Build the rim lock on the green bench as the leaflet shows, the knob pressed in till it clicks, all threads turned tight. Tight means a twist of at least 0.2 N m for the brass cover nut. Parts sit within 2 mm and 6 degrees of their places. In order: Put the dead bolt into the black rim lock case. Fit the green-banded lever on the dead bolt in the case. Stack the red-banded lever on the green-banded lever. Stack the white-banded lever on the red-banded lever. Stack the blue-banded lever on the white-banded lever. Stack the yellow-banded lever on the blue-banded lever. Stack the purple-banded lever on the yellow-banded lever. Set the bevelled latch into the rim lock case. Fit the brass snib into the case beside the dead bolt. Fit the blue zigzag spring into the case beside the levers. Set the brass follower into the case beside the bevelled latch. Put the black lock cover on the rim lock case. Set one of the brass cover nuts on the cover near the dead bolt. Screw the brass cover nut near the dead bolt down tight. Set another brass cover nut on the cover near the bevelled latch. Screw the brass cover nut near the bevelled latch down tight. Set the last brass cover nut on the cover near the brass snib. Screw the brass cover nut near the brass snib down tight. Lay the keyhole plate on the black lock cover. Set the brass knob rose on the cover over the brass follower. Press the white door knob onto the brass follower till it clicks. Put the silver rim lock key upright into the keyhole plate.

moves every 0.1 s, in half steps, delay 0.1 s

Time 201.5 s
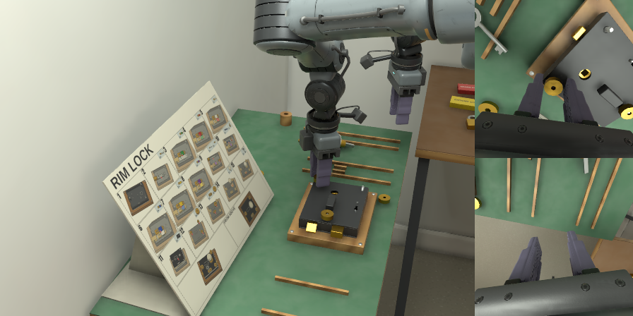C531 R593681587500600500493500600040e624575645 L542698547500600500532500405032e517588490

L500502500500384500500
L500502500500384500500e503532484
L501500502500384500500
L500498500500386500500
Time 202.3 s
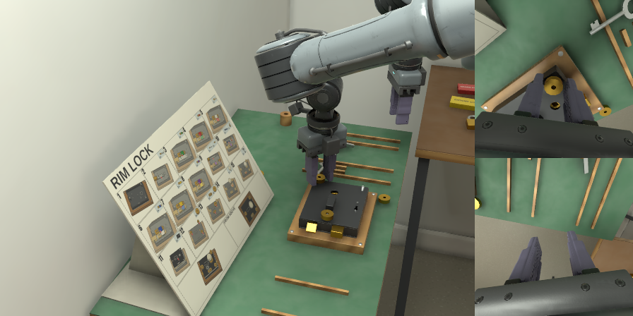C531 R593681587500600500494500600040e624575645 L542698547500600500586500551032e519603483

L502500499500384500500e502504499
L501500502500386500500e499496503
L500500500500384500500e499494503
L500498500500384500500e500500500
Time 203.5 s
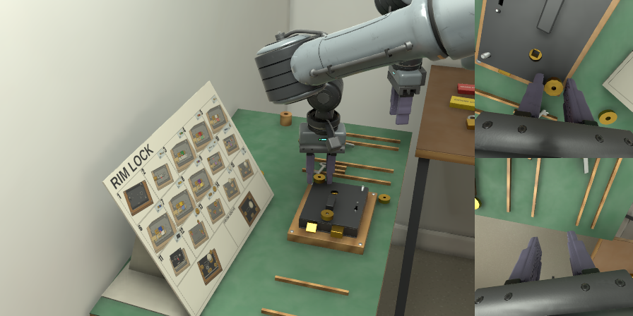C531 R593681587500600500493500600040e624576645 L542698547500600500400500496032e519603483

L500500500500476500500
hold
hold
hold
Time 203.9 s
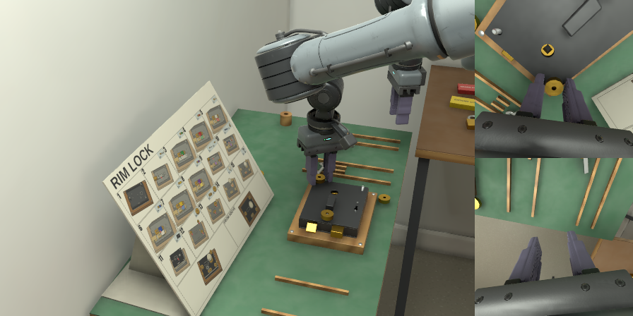C531 R593681587500600500493500600040e625576645 L542698547500600500405500470029e519603483

hold
hold
L500500500500532500500
L500500500500568500500e493474511
L500500500500594500500
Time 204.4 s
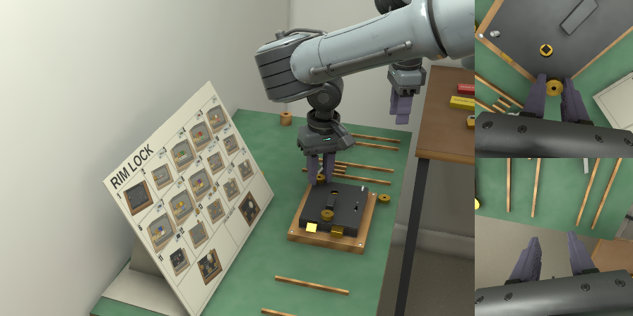C531 R593681587500600500493500600040e625576645 L542698547500600500402500479025e519602483

L500500500500608500500
L500500500500614500500e494460521
L500500500500616500500
L500500500500616500500
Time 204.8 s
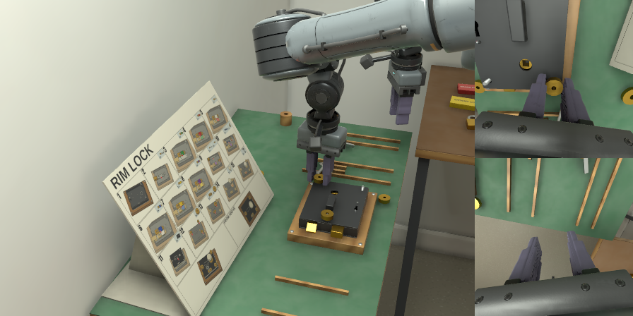C531 R593681587500600500493500600040e624575645 L542698547500600500417500555025e517594487

L500500500500614500500
L500500500500616500500e501476515
L500500500499616503500e502494506
L500500500501616502500e501500502
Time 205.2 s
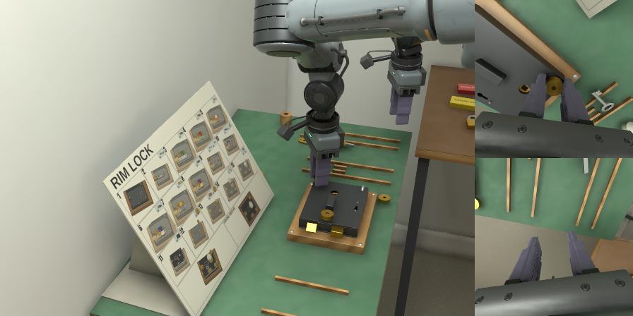C531 R593681587500600500493500600040e624576645 L542698547500600500491500600025e517587491

L500500500500616500500e500502500
L500500500500616500500e499502498
L500500500500614500500e501498502
L500500500498614501500e503500501
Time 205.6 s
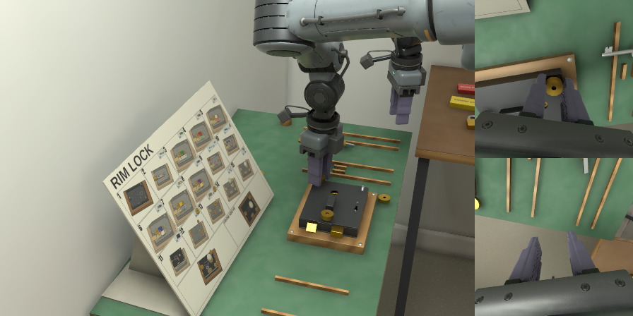C531 R593681587500600500494500600040e625576645 L542698547500600501572500570025e517587491

L500500500500616500500e499502496
L500500500500616500500e499504498
L500500500500616500500e501498502
L499500498500616500500e501496502
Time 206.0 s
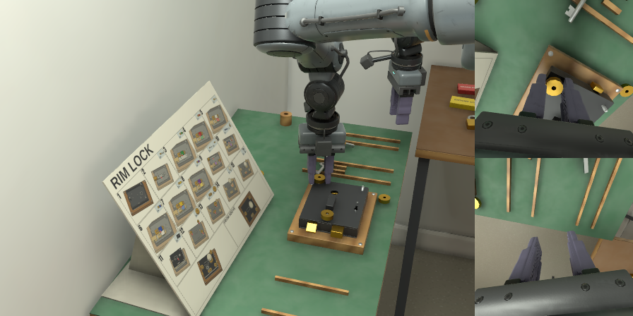C531 R593681587500600500493500600040e625576645 L542698547500600500599500489025e517588491

L499500498501616502500e500500500
L500500500500616500500e499504498
L500500500500616500500
L500500500501616502500
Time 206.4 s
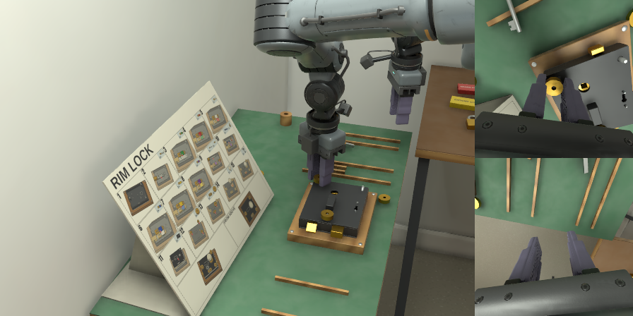C531 R593681587500600500493500600040e624576645 L542698547500600500553500416025e517587491

L500500500500614500500
L500500500500600500500
L500500500501580502510e521448539
L500500500500544500507e523450537
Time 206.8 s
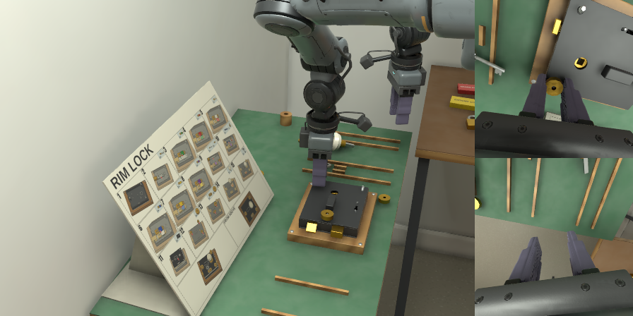C531 R593681587500600500493500600040e625576645 L542698547500600500473500404025e519579496

L500500500500514500500
hold
hold
hold
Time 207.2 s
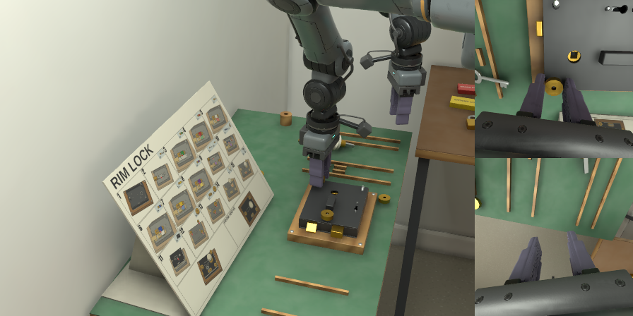C531 R593681587500600500493500600040e624575645 L542698547500600500454500411032e522573501

L500500500500494500500
L500500500500466500500e483536474
L500498500500434500500e475564456
L499498498500410500500
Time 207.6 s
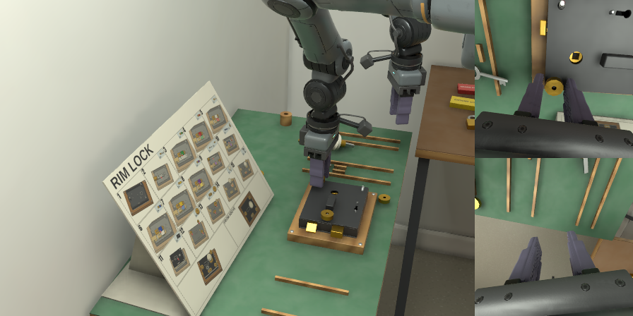C531 R593681587500600500493500600040e624575645 L542698547500600500464500407032e520576499

L498500501500394500500e488556464
L501502502500386500500e494566462
L499502498500384500500
L500500500500386500500
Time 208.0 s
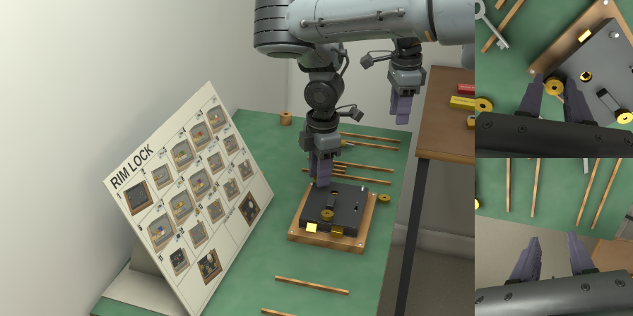C531 R593681587500600500493500600040e625576645 L542698547500600500541500409032e517590489

L498500501500384500500
L500500500500384500500e504526486
L500500500500386500500
L501500502500386500500
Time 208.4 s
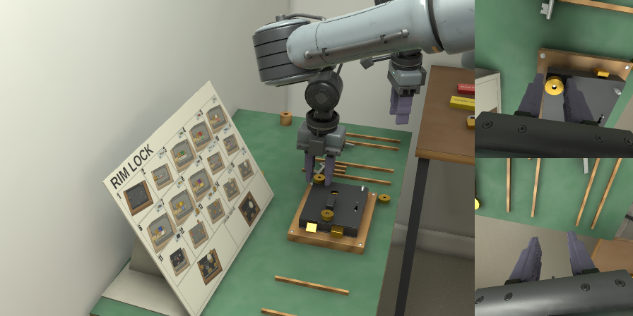C531 R593681587500600500493500600040e624575645 L542698547500600500597500474032e518598485

L502500499500384500500
L500500500500384500500e506518492
L500500500500384500500e501500502
L501500502500384500500e499498503
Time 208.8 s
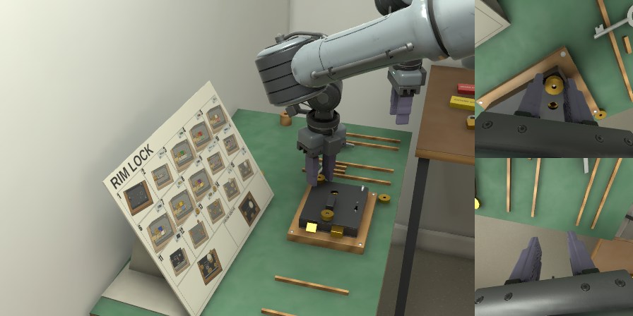C531 R593681587500600500493500600040e624575645 L542698547500600500581500559032e519604482

L500500500500384500500e501500502
L500500500500386500500e503502501
L500500500500384500500e501498502
L500500500500384500500e499496503
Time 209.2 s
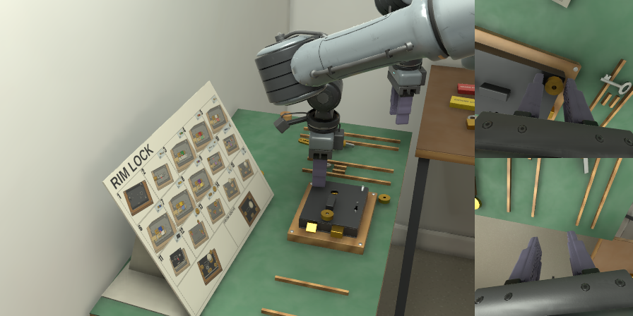C531 R593681587500600500493500600040e624575645 L542698547500600500505500600032e520604482

L500500500500384500500e501500502
L500500500500384500500e500502500
L500500500500384500500e500502500
L500500500500384500500e501502497
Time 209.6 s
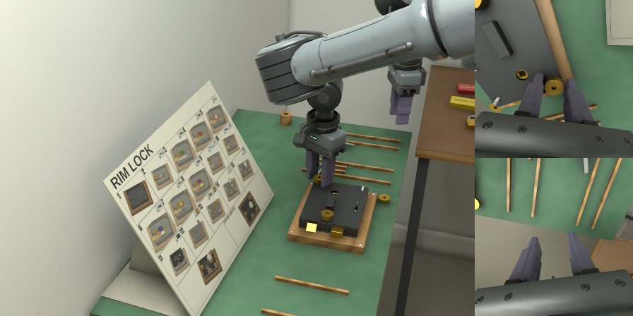C531 R593681587500600500493500600040e624576645 L542698547500600500425500567032e519604482

L500500500500388500500e501496502
L500500500500402500500e496486506
L500500500500420500468
L500500500499454498500
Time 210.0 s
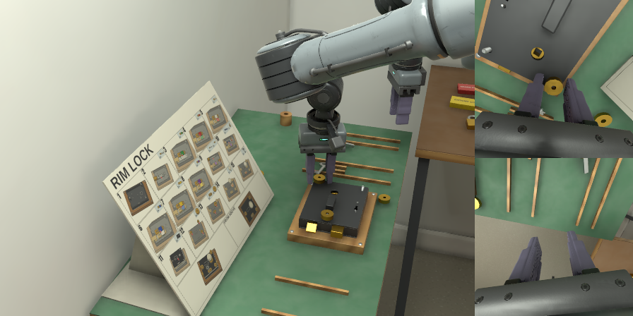C531 R593681587500600500493500600040e624575645 L542698547499600500401499490032e519602483

hold
hold
hold
hold
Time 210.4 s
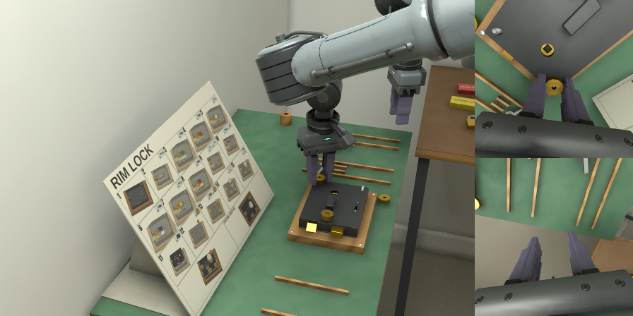C531 R593681587500600500493500600040e624575645 L542698547500600500405500470025e520604482

hold
hold
L500500500501532502500
L500500500501568502500e490474509
L500500500500592500500
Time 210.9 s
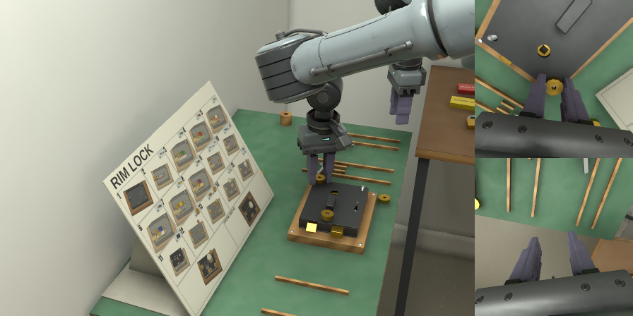C531 R593681587500600500493500600040e624575645 L542698547500600500401500487025e519603483

L500500500500608500500
L500500500500614500500
L500500500500616500500e494456521
L500500500500616500500
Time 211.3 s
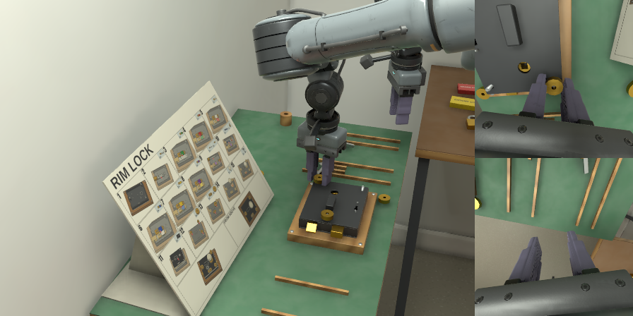C531 R593681587500600500493500600040e625576645 L542698547500600500423500564025e518596486

L500500500500616500500
L500500500501614502500e500474513
L500500500501614502500e503492508
L500500500500616500500e501498502
